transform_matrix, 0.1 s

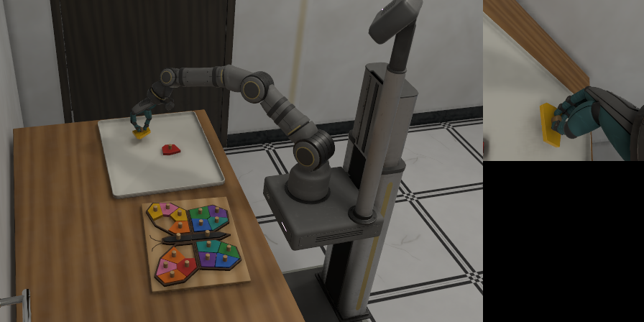R 533 -389 859, 0 0 -100, 99 -16 0, 6, tips 13 28 104, 20 48 106, 6 45 105. Base. Camera 803 1427 2053, -27 -76 -59, -95 29 6
matrix: 0.157 0.988 0.000 0.533 0.988 -0.157 -0.003 -0.389 -0.003 0.001 -1.000 0.859; gripper: 0.006; thumb: 0.013 0.028 0.104; index: 0.020 0.048 0.106; middle: 0.006 0.045 0.105
base: 0.000 0.000 0.000

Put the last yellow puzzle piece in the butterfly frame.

matrix: 0.301 0.954 0.000 0.532 0.954 -0.301 -0.003 -0.358 -0.003 0.001 -1.000 0.880; gripper: 0.000; thumb: 0.014 0.032 0.103; index: 0.020 0.045 0.104; middle: 0.005 0.043 0.105
